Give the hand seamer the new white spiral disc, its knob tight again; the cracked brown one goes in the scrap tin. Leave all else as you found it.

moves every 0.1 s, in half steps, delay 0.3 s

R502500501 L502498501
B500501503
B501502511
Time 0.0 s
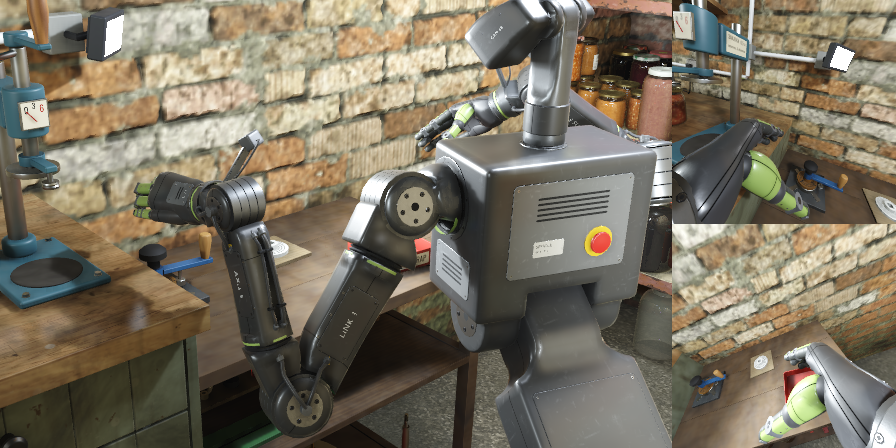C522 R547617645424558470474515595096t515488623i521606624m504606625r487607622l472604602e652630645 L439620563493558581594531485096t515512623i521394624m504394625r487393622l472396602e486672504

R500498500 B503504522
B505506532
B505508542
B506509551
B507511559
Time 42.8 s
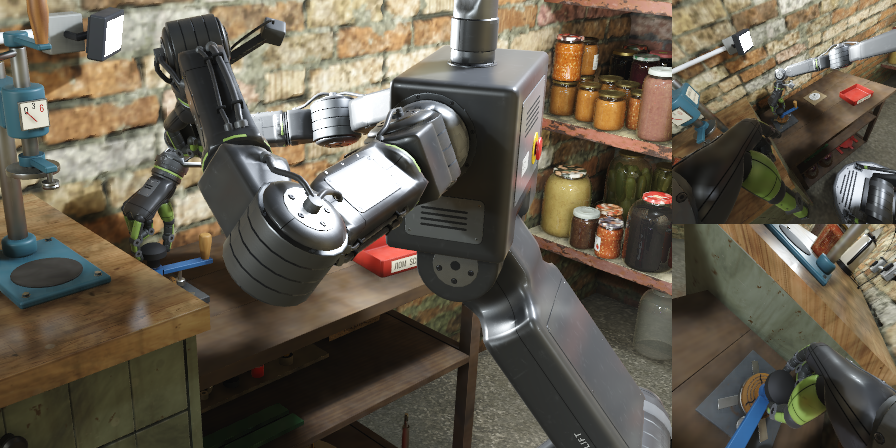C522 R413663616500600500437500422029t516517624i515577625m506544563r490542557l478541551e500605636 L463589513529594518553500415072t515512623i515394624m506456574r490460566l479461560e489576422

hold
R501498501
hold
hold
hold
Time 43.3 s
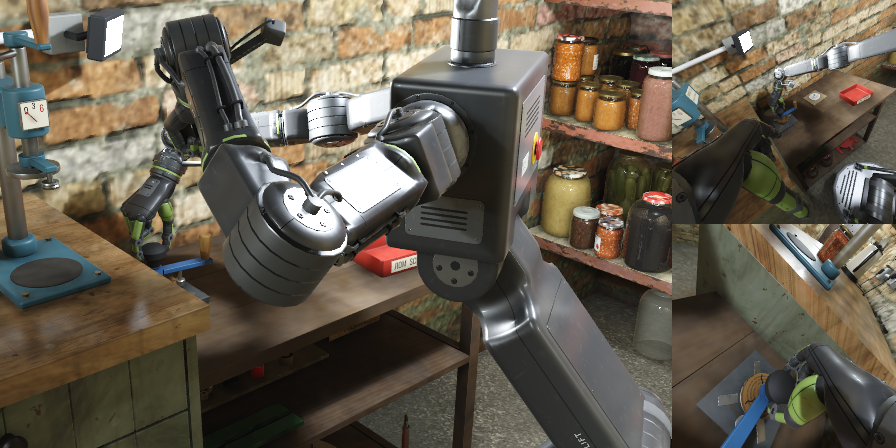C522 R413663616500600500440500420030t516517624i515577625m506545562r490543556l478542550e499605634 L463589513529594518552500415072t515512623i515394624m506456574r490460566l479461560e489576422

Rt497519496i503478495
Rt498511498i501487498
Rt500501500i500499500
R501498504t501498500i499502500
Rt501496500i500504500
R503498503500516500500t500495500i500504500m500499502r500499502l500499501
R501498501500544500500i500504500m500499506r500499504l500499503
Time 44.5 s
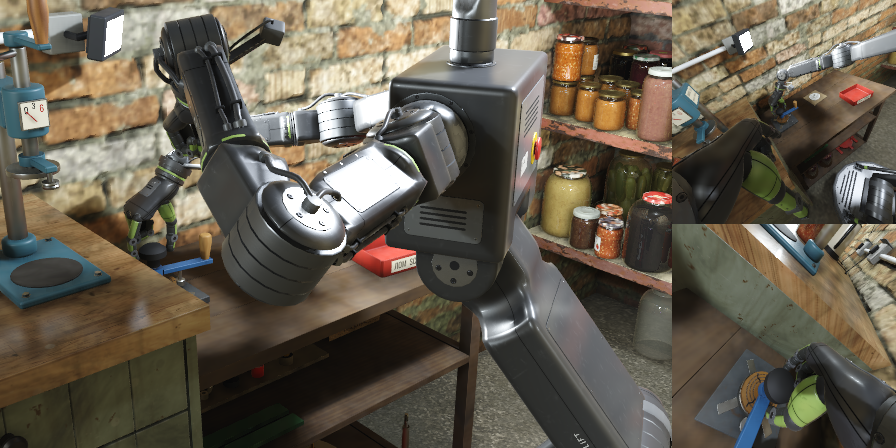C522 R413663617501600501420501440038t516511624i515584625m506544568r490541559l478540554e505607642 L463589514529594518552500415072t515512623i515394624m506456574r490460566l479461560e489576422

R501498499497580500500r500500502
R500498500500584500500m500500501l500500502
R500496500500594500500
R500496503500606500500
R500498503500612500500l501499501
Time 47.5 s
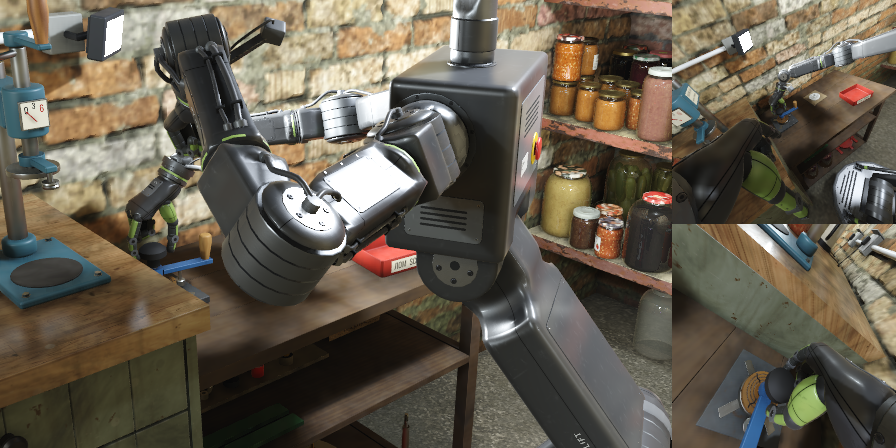C522 R413663617500600501415501447036t516512624i515583626m506544566r491540559l479540554e506605644 L463589514529594518552500415072t515512623i515394624m506456574r490460566l479461560e489577422

R501498501500582500500m500500506r499500504l500500504
R499496501499590501500r499501503
R500498503500600500500r500500502
R501498501500608500500m500500501r500500502l501500501e450510425
R501498501500612500500
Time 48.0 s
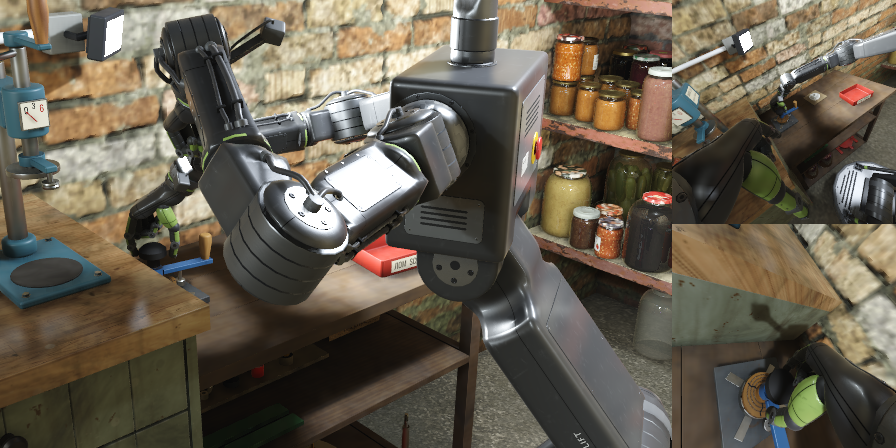C522 R413663616501600500401500515038t515511624i515583626m506544572r490540563l478539557e507607645 L463589513529594518553500415072t515512623i515394624m506456574r490460566l479461560e489576422

R501496501501596499500t500509500i500491500
R504498499501554499500t500512500i500489500
R504498501500500500500t500511500i500489500
R504498504500442500500t501503500i501494499e527500559
R504498504500404500500t501510498i502487497m500500497r500500498l500500498
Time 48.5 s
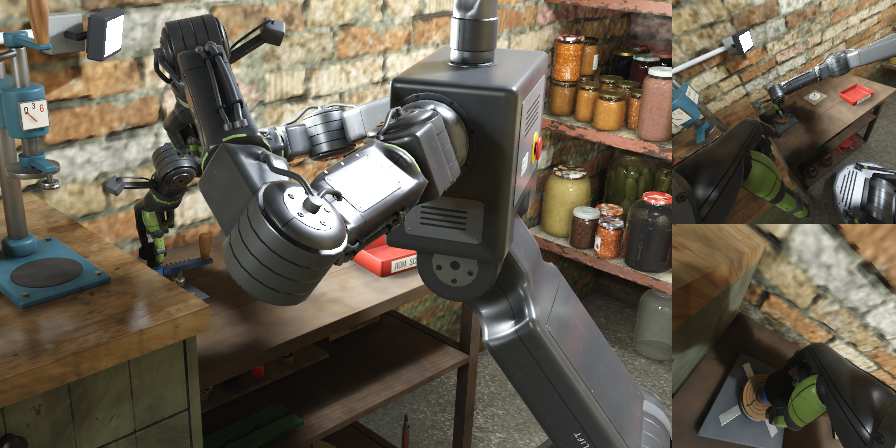C522 R413663616500600500454500589035t515512624i515581626m506544574r490540566l479539559e496609625 L463589513529594518553500415072t515512623i515394624m506456574r490460566l479461560e489576422

R504500501500390500500t500519496i502480495r500500497
R506498500500392500500t499520496i502481496m500500497l501500497e544488570
R506498500500402500500t499521496i502479496m500500497r500500497
R504498501500412500500t498520496m500500497r500500497l501501498e521476536
R504498501500420500500m500500497l500500498
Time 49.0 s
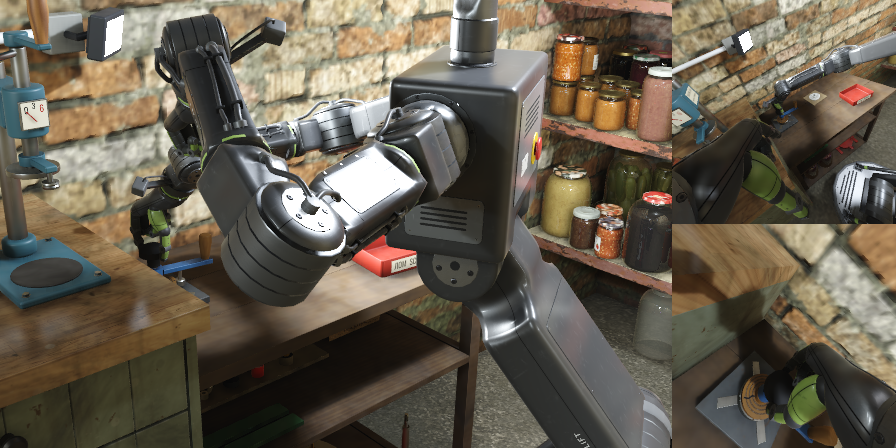C522 R413663616500600500416500554030t517515624i515576625m506544572r490540564l479539558e503609638 L463589514529594518552500415072t515512623i515394624m506456574r490460566l479461560e488577422

R503498503500426500500m500500497r500500497l500500498
R501498504497430500500
R501498504497430500500m500500497r500501497l500501498
R501498504500428500500
R500498506500426500500
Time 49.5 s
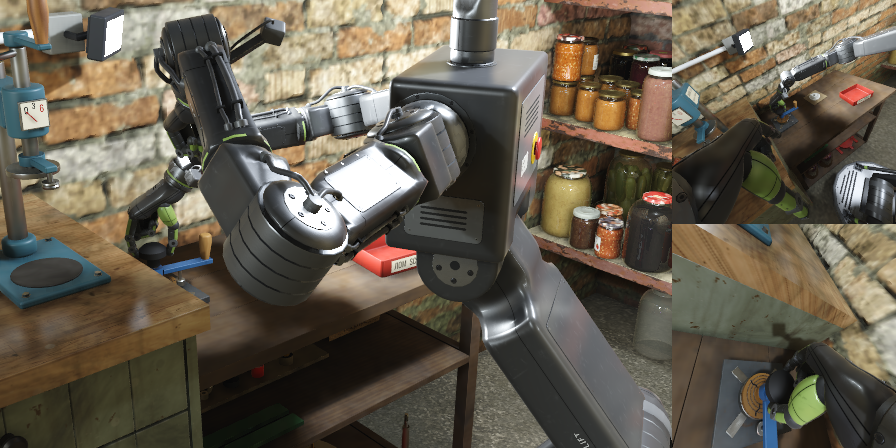C522 R413663616500600501403501476029t516517624i515578625m506544567r490540560l479540555e508604647 L463589513529594518553500415072t515512623i515394624m506456574r490460566l479461560e489576422

R501498504499438501500i502477495m500501498r500501499l500501498
R503498503499466501500
hold
Ri503478495r499501499
hold
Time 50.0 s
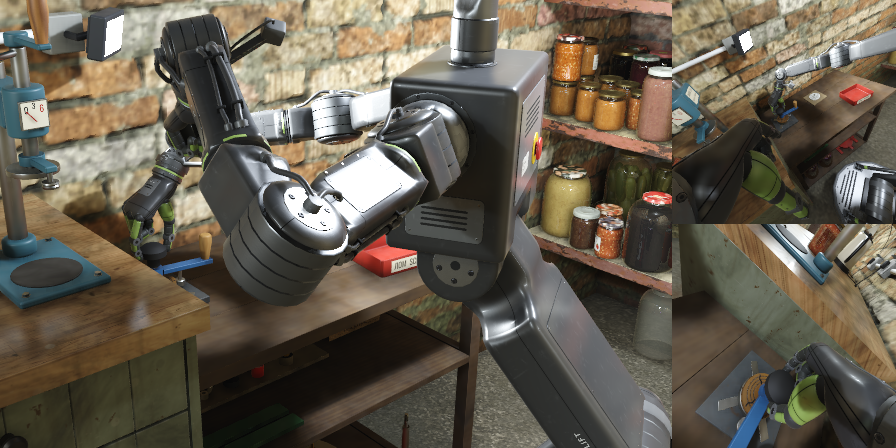C522 R413663616500600500436500423029t516517624i515577625m507544564r490541557l478541552e500604637 L463589513529594518553500415072t515512623i515394624m506456574r490460566l479461560e489576422

Rt499512498i502486498r500501500
Rt500502500i500498500r501500500
Rt500498500i499502500
Rt500496500i499504500r500499500
R501498504500512500500t500495500i500504500m500500502r500499502l500499501
R501498501500540500500t499496500i500503500m500499506r500497503l500499503
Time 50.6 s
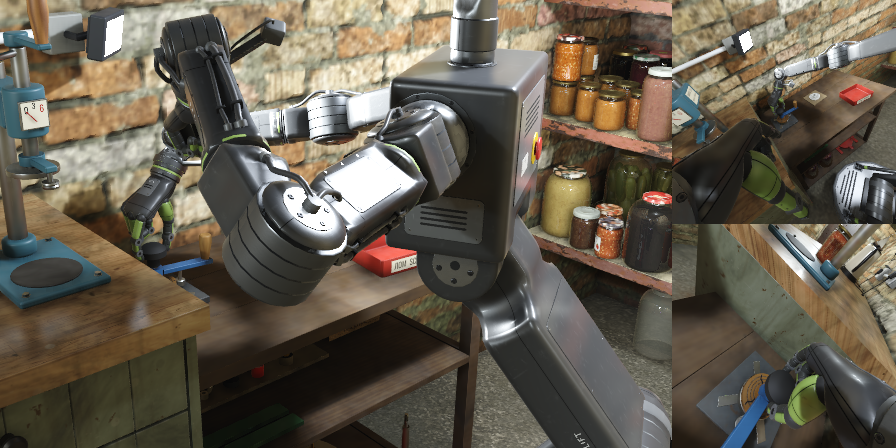C522 R413663616500600500440500420030t516516624i515578625m506545563r490543556l478541551e499604635 L463589513529594518552500415072t515512623i515394624m506456574r490460566l479461560e489576422

R503498500500562500500r500499506l500499503
R506496497500570500500m500500506l501499506e535492547
R504496496499570501500m500500506r500499503l500500504e525496532
R503498497499568501500i500499500r499500502l500500503e519514512
R501500499497570500500r499500502l500500502
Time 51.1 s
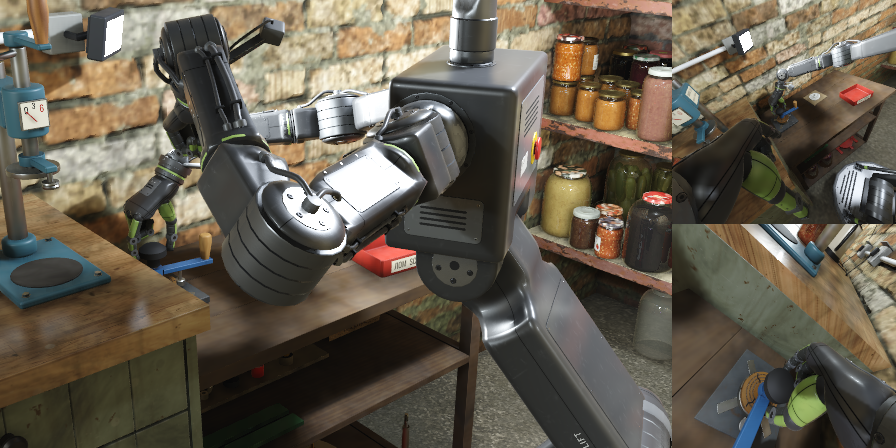C522 R413663617501600501421501438038t516511624i514583625m506544568r491540560l478540553e504605642 L463589514529594518552500415072t515512623i515394624m506456574r490460566l479461560e489576422

R500498500499576499500r500500502
R501498501500582500500r500500502
R503498500501592501500
R501496501500602500500l501499501
R499496501500610500500m500500501
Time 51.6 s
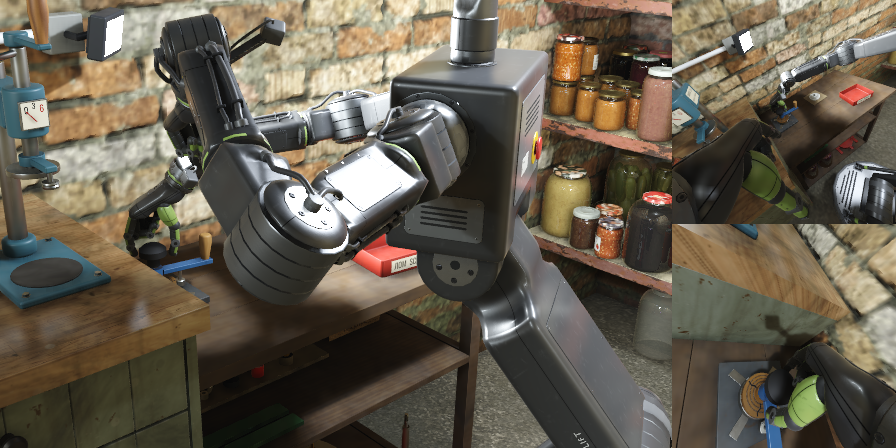C522 R413663616501600500400501500038t515511624i514583625m506544574r490540564l478540558e508607646 L463589513529594518553500415072t515512623i515394624m506456574r490460566l479461560e489576422

R500498503500612500500e442498405
R503498500501592499500t500511500i501490500
R504496501501548499500t500512500i501488500
R504498501501494499500t499511500i500489500
R503498503500438500500t501503499i501494499m500500499
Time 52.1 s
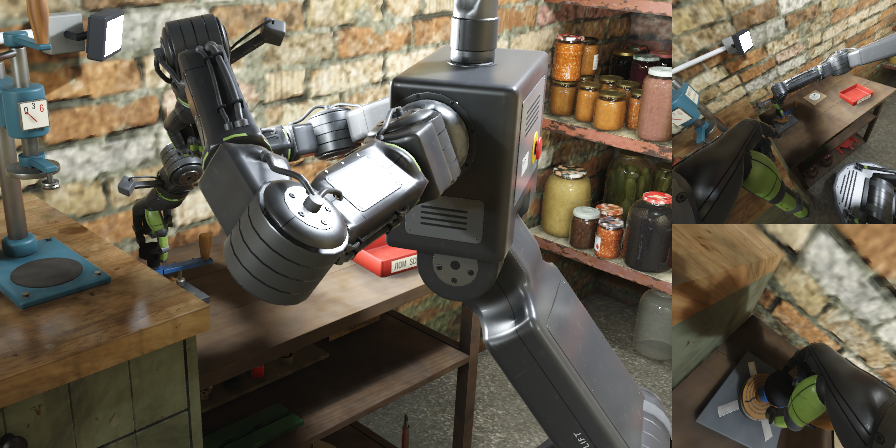C522 R413663616500600499442501581038t515511624i514582625m506544574r490540566l479539560e498610629 L463589513529594518553500415072t515512623i515394624m506456574r490460566l479461560e489576422

R506498503500402500500t501512498i502486497m500500497r500501498l500500498e549502591
R506500503500388500500t501520496i503479495r500500497
R504498501500392500500i502480496m500500497r500500497l501500497
R503498500499402501500t499521496i502479496m500500497r500500497e532482550
R504498501499410501500m500500497r500500497l501501497
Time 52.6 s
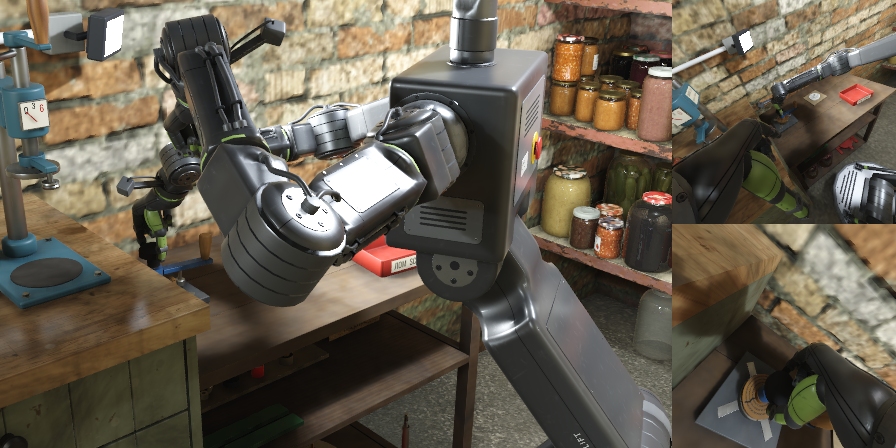C522 R413663616500600500427500568031t517515624i515577626m506544573r490540565l479539559e501610634 L463589514529594518553500415072t515512623i515394624m506456574r490460566l479461560e488577422

R504498501500418500500m500500497r500500497
R503498503500426500500
R503498503499430499500m500500497r500501497l500500498
R501498504500430500500
R501498504500428500500m500500497l500500498
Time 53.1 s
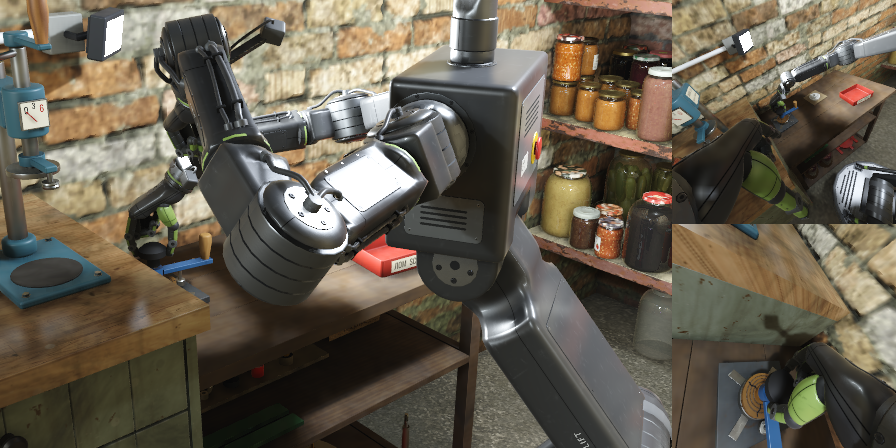C522 R413663616500600501401500486029t516517624i515578625m507544568r490540561l479540555e508606646 L463589513529594518553500415072t515512623i515394624m506456574r490460566l479461560e489576422

R501498504500426500500t499519497m500500497r500501499
R501498504499444501500t500509499i501490499m500500499
R503498503499474501500t499500500i500501500m500500502r500500501l500500501
R503498503500512500500t500498500i500502500
R503498503500546500500t499496500i500504500e531504543
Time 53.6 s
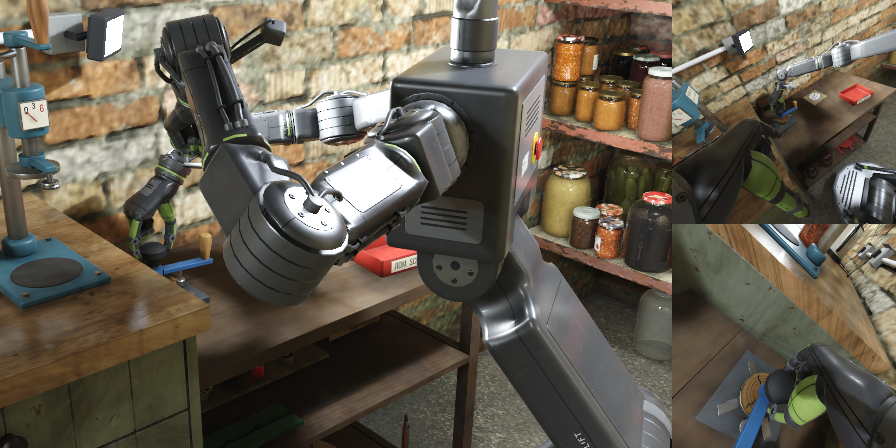C522 R413663616500600501431501428029t516517624i515578626m507544564r490541558l479540552e502605638 L463589513529594518553500415072t515512623i515394624m506456574r490460566l479461560e489576422

R503498503499566499500t500496500i500504500
R504498498497572500500
R504498496499572501500t500498500e526516522
R503498497499574501500t499499500m500500504r500500502l500500502
R501498499500578500500i500499500m500500506r500498503l500499504
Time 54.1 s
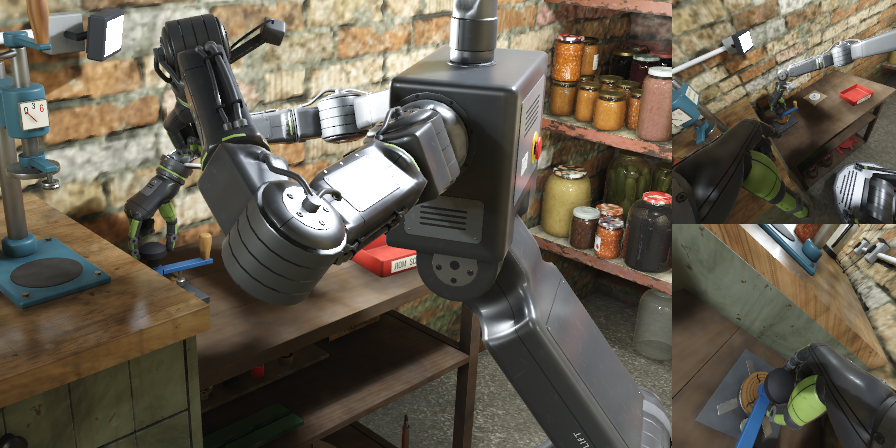C522 R413663617501600501419501441035t516513624i515582626m507544566r490541559l479540553e505605643 L463589514529594518552500415072t515512623i515394624m506456574r490460566l479461560e489576422

R500496500500582500500m500500506r500498503
R500498500499586501500m500500504r500499503l501500504
R500496503499596501500l501500502
R501498501500606500500r500500502l500500502
R501498501501612499500m500500501r500500502l500500501
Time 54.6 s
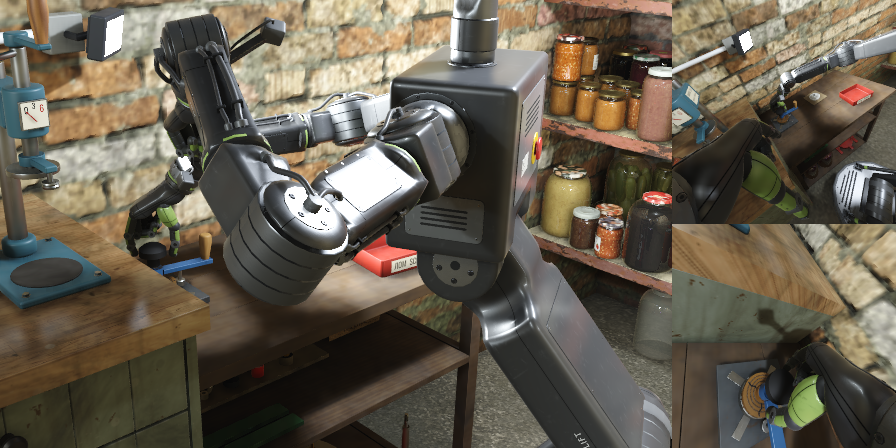C522 R413663616501600500400501508038t516511624i515583626m507544572r491539561l478539557e508608645 L463589513529594518553500415072t515512623i515394624m506456574r490460566l479461560e489576422

R501498501501608499500t500504500i500496500r499501503e439490399
R503496500501572499500t500512500i500488500
R504496501501524499500i500488500r500501501
R504498504500464500500t500502500i500499500
R504500504500416500500t500505499i501492499m500500499r500500499l500500499
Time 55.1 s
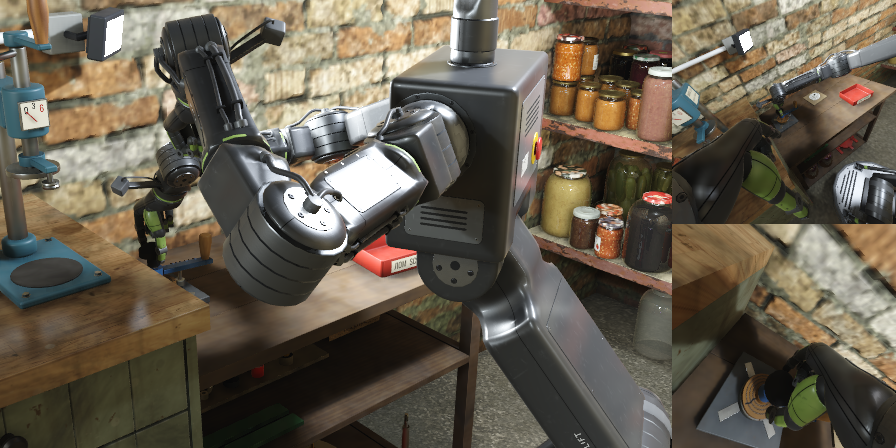C522 R413663616500600500449500586036t515511624i515582626m507544574r490539565l479539559e497610626 L463589513529594518553500415072t515512623i515394624m506456574r490460566l479461560e489576422

R506500503499394499500t500514497i502485497m500500497r500500497l500500497
R504500501499388499500t499520496i502480496l501500497e548490580
R504498501500396500500m500500497r500500497
R504498501500406500500t499521496i502478495m500500497r500500497l501501498e525476543
R504498501499414501500m500500497l501500498
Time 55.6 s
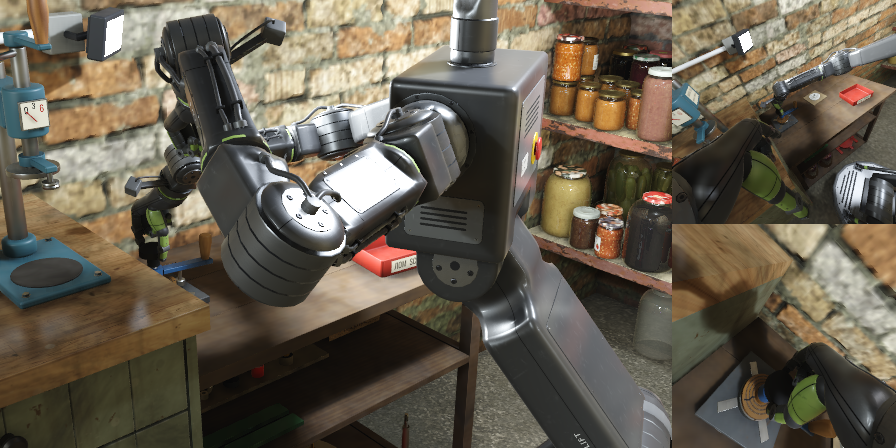C522 R413663616500600500420500561030t517516624i515577626m507544573r490540565l478539558e503611636 L463589514529594518552500415072t515512623i515394624m506456574r490460566l479461560e488577422

R504498504499422501500m500500497r500500497l500500498
R503498506500426500500t499520496m500500497r500500497l500500498
R501498504500428500500
R501498504500426500500m500500497r500501497l500501498
R500498506500426500500
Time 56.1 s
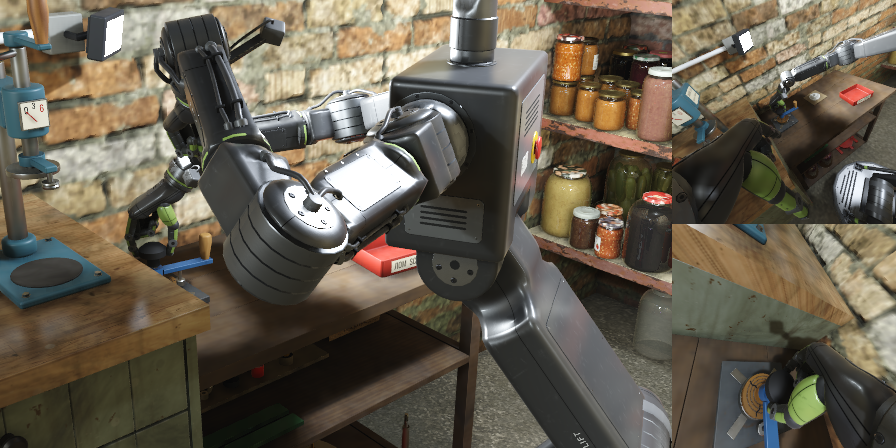C522 R413663616500600500402500479029t516517624i514577625m507544568r490540561l479539555e508606646 L463589513529594518553500415072t515512623i515394624m506456574r490460566l479461560e489576422

R501498504499434501500
R501498504499462501500t498520496m500501498r499501499l500501499
hold
R501498504500498500500
Rr500502499
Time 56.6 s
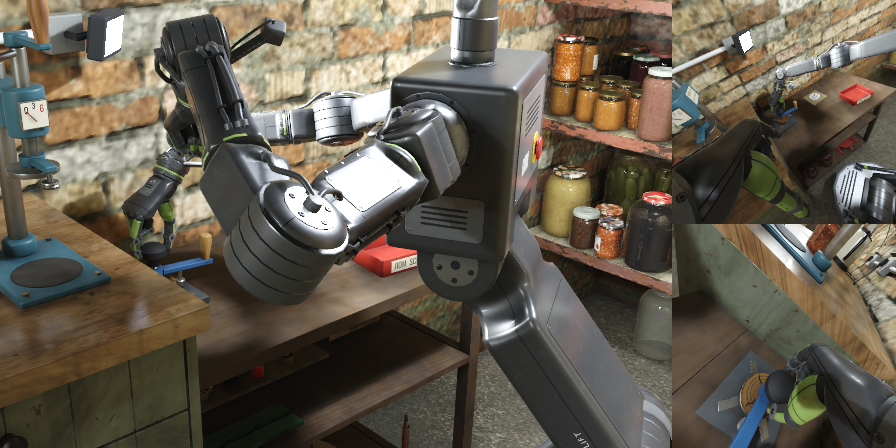C522 R413663616500600500435500424029t517517624i514577625m507544564r490541557l479540552e501605637 L463589513529594518553500415072t515512623i515394624m506456574r490460566l479461560e489576422

hold
Rt498513498i502485498r500501500
Rt499503500i500497500r500499500
Rt500498500i500502500
Rt500497500i500503500r500499500
R501498504500510500500t500495500i500505500m500500501r500499501l500500501
R501498501500538500500t499495500m500499505r500499504l500500503
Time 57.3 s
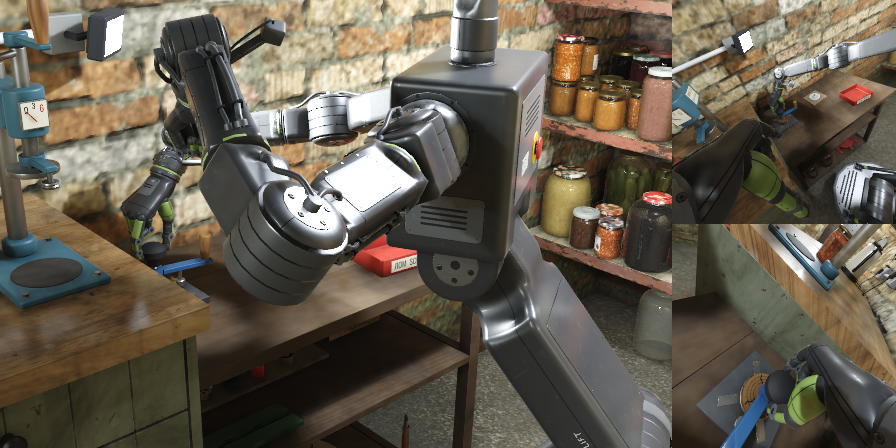C522 R413663616500600500440500420030t517516624i515578626m507545563r490542556l478541551e499604635 L463589513529594518552500415072t515512623i515394624m506456574r490460566l479461560e489576422

R504498501500562500500t499497500i500502500m500500506l500499503
R507498498499572501500m500500506r500499506l501498505
R504496496499572501500t499500500m500500506l500499503
R501498496497570500500m500499505r500500504l500500503
R501496499497572500500r500500502l500500502
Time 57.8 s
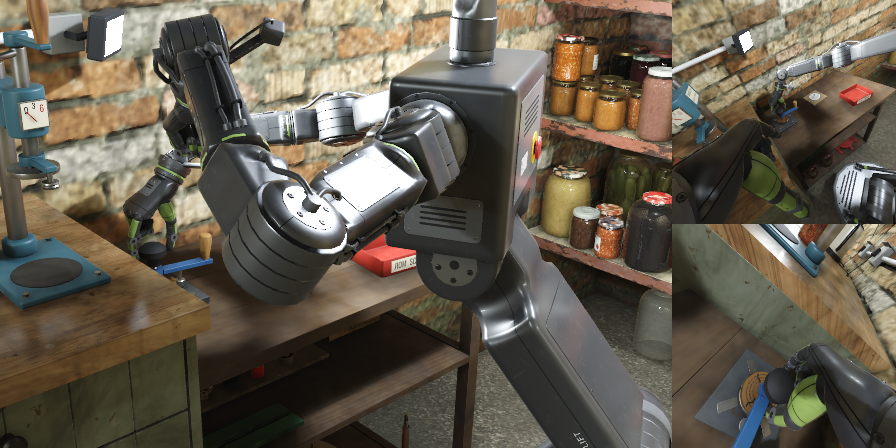C522 R413663617501600501422501438038t516511624i514583626m507544567r490541559l478541554e504606641 L463589514529594518552500415072t515512623i515394624m506456574r490460566l479461560e489576422

R503498500500578500500r500500502
R501498501500584500500
R500498500500592500500r500500501l501500501
R499498501500604500500e459508441
R499496501501610501500
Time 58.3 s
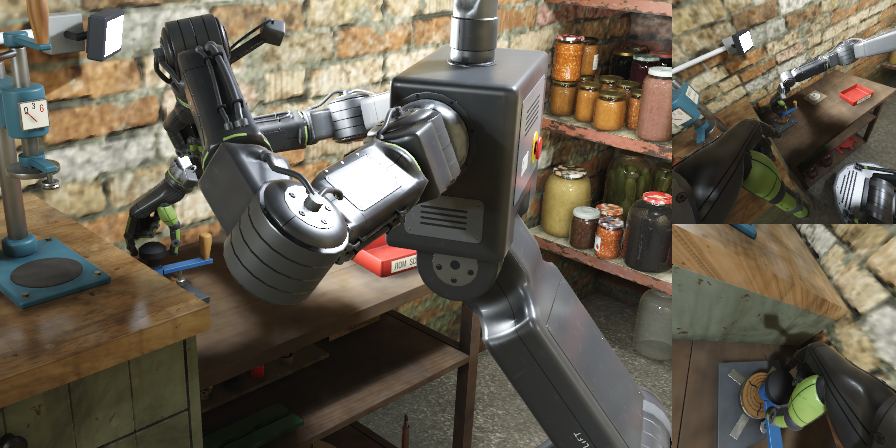C522 R413663616501600500400501502038t515511624i514583626m507543574r490540565l478540558e508607646 L463589513529594518553500415072t515512623i515394624m506456574r490460566l479461560e489576422

R501496501501612501500
R503498500500588500500t500511500i501489500l500499501
R504498501501544499500
R504496504501488499500t500511500i500488500e502494513
R504498504499432499500t500502499i500495499l500500499
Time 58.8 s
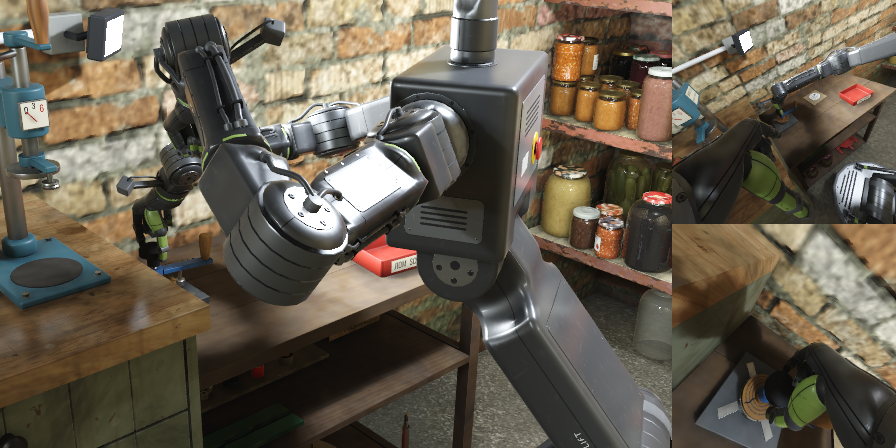C522 R413663616499600500444500583038t515511624i514583626m507543574r490540566l479540559e498609629 L463589513529594518553500415072t515512623i515394624m506456574r490460566l479461560e489576422

R506498503499400499500t500511498i501488498m500500498r500501498l500500498
R506498500500388500500t500519496i503482496m500500497r500500497l501500497e551494582
R504498501500392500500t499520496i502481496m500500497r500500497
R504496501500402500500t499521496i503478495m500500497r500500497l501501497e529478550
R504498501500410500500m500500497r500500497
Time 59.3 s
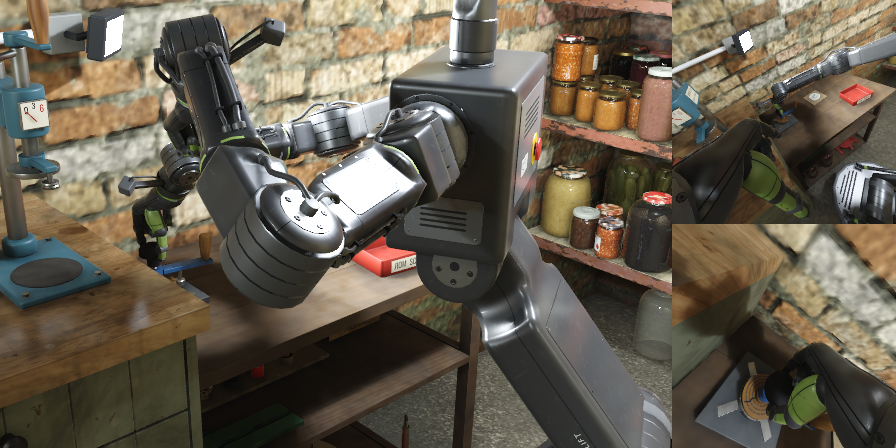C522 R413663616500600500426500567031t517515625i515577626m507543573r490540565l479539559e501609635 L463589514529594518553500415072t515512623i515394624m506456574r490460566l479461560e488577422

R503498503499418501500m500500497r500500497l500500498
R503496503499426501500m500500497r500500497l500500498
R501496504499430501500
R501496504500430500500m500500497r500501497l500501498
R501496504500428500500
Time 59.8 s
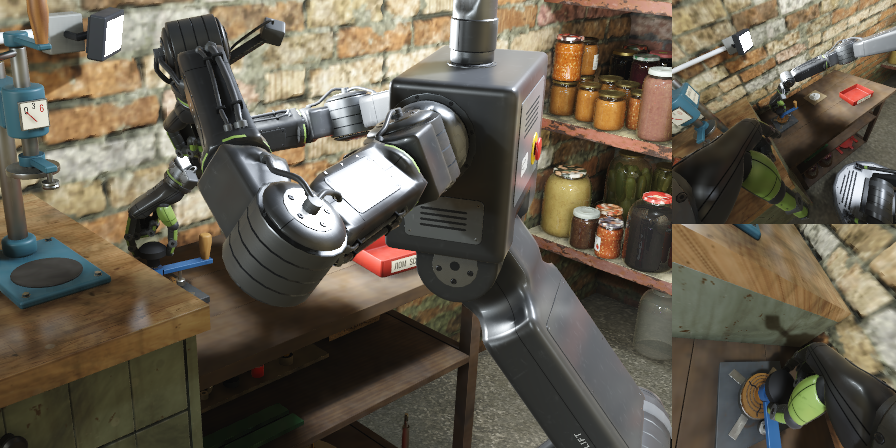C522 R413663616500600501401501485029t516517624i516577626m507544568r490540561l479540555e508605647 L463589513529594518553500415072t515512623i515394624m506456574r490460566l479461560e489577422

R501498504500428500500t499519497i501479496m500500498
R501496504499446501500t499509499i500490499m500501500r499500500
R503496503t499500500i500501500m500500501r500499501l500500501
R501498504500512500500t500498500i501502500
R501498504500546500500t500496500i501504500e532502542
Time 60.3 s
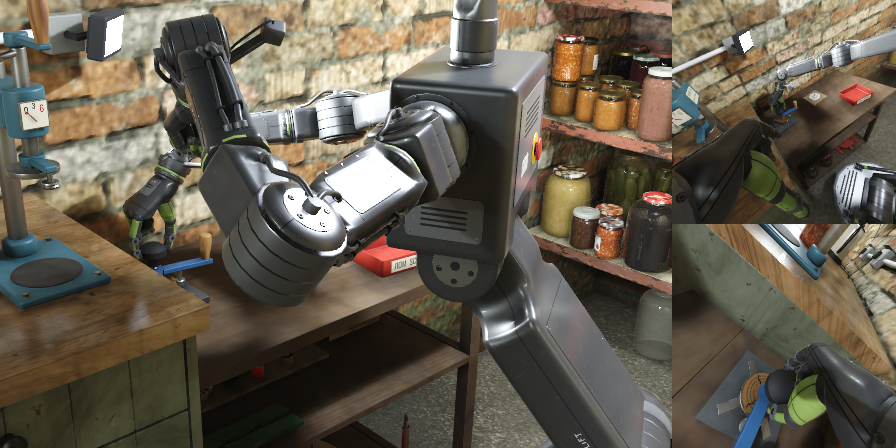C522 R413663616500600501431501427029t516516624i516577626m507544564r491541557l479540552e502605639 L463589513529594518553500415072t515512623i515394624m506456574r490460566l479461560e489577422

R503498503500566500500t500496500i500503500m500500501
R504498498499570501500
R504496496497570500500i500501500e525506524
R503496497497570500500m500500503r500500502l500500502e513518507
R501498499499572501500t499499500i499500500m500500505r500500504l500500503
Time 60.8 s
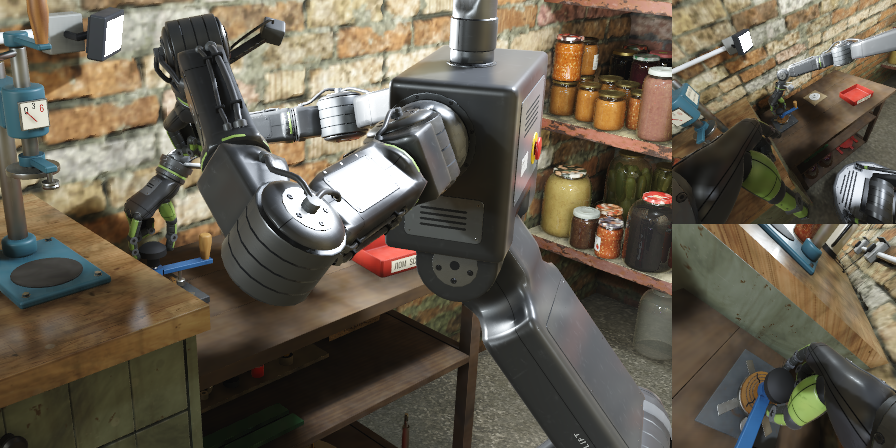C522 R413663617501600501419501441035t516513624i516582626m507544565r491540558l478540553e505604643 L463589514529594518552500415072t515512623i515394624m506456574r490460566l479461560e489576422

R500498500500580500500m500500506r500499503l500500503
R501498501500584500500m500500505r500500502l500500503
R501498501500592500500r500500502
R501498501500604500500r500500502l500500502
R500496500500612500500r500500502e446502418
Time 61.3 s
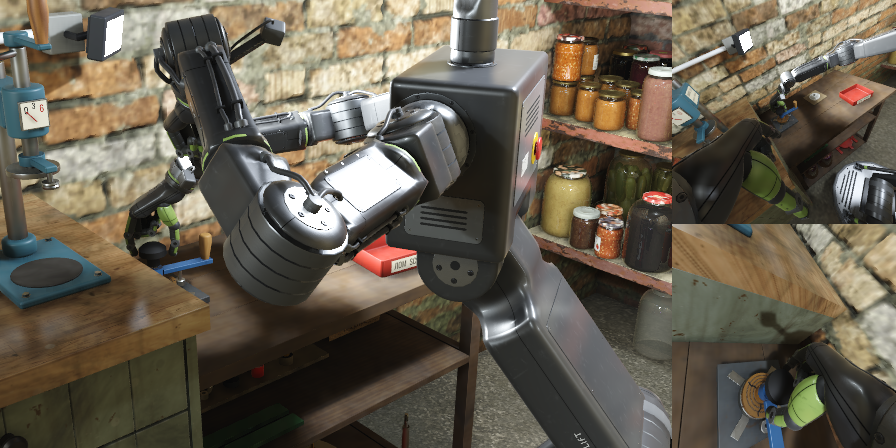C522 R413663616501600500400501506038t516511624i515583626m507544571r491540562l478540556e508607645 L463589513529594518553500415072t515512623i515394624m506456574r490460566l479461560e489576422

R501498501500612500500t500502500i500498500m500500501r499501503l501499502
R501496501503580500500t500512500i500489500
R504498501501534499500i500489500
R504498504501482499500t500511500i500493500
R504498504500438500500t501504499i501494499m500500499l500500499
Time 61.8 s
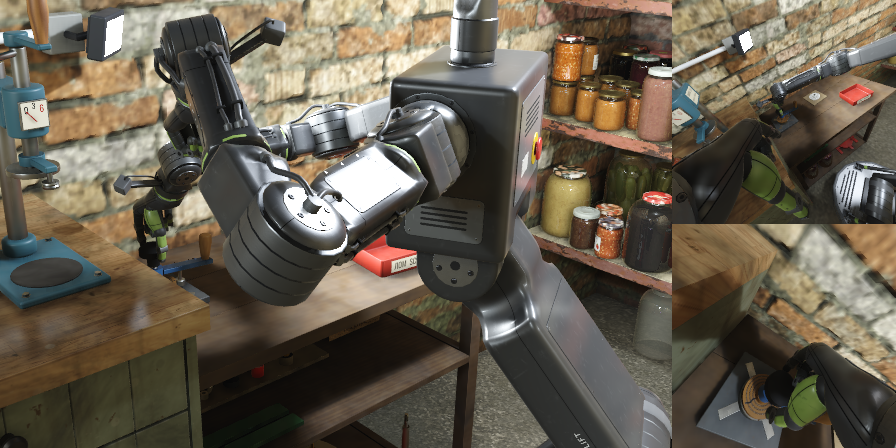C522 R413663616499600499447500585037t515511624i515582626m507543574r490540565l478540559e497609628 L463589513529594518553500415072t515512623i515394624m506456574r490460566l479461560e489577422

R506498503500416500500t500512497i502486497m500500497r500500497l500500497e541502576
R504500501500410500500t500520496i503479495
R503498500500408500500m500500497r500500497
R504498501500408500500t499521496i502479496m500500497r500500497l501501498
R504498501500412500500m500500497l501501498e525482541
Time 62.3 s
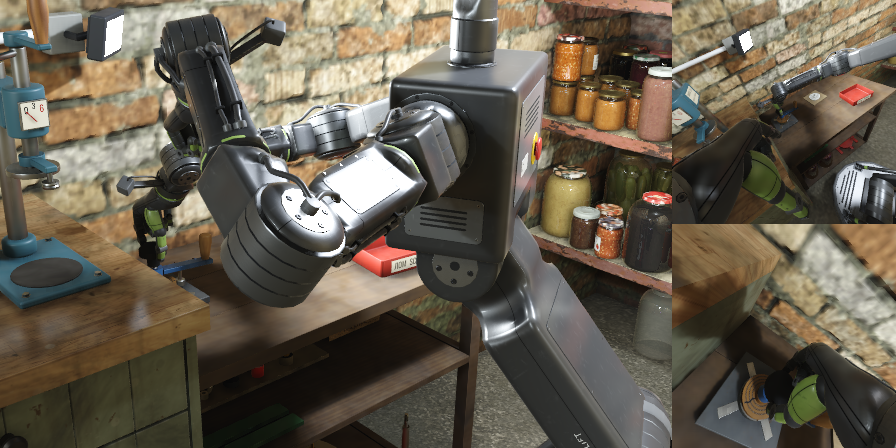C522 R413663616499600500429500571030t517516625i515577626m507544573r490540565l479539559e501610634 L463589514529594518552500415072t515512623i515394624m506456574r490460566l479461560e488577422

R504498501499416499500m500500497r500500497l501501498
R503498503500420500500m500500497r500500497l500500498e502478516
R503498503499426501500
R501498504499432501500i502478495m500500497r500501497l500500498
R501498504499454501500
